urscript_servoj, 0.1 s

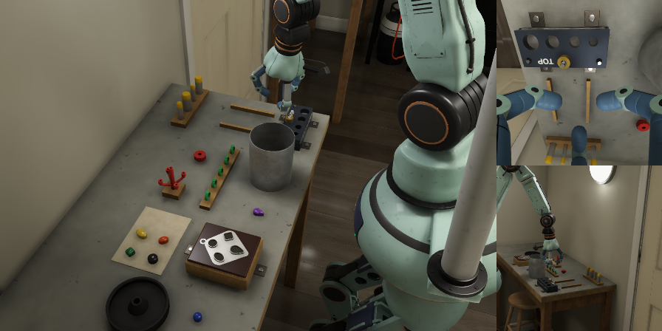R joints 29 11 134 8 21 -95, 315 -183 116, 12 -8 -99, 51 86 -1, 42, tips 0 -29 133, 25 14 133, -25 14 133. Torso joints 280. Base. Camera 91 719 783, 22 -68 -69, -95 -32 1
servoj([0.4991, 0.1970, 2.3301, 0.1377, 0.3588, -1.6514])
rq_move(180)
set_thumb([0.000, -0.029, 0.133])
set_index([0.025, 0.014, 0.133])
set_middle([-0.025, 0.014, 0.133])
set_torso([0.280])
set_base([0.000, 0.000, 0.0000])

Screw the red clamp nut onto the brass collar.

servoj([0.3851, 0.1510, 2.3522, 0.1879, 0.2776, -1.6437])
set_index([0.025, 0.015, 0.133])
set_middle([-0.025, 0.015, 0.133])
set_base([0.000, 0.000, -0.0001])
